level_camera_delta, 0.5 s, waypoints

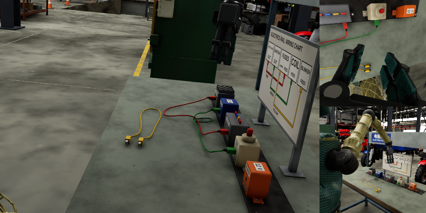R 199 187 1075, -13 95 -29, -38 -32 -87, 46. Camera 477, 3 32 95, 100 -9 0

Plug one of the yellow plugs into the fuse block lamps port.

R407556511520550484500
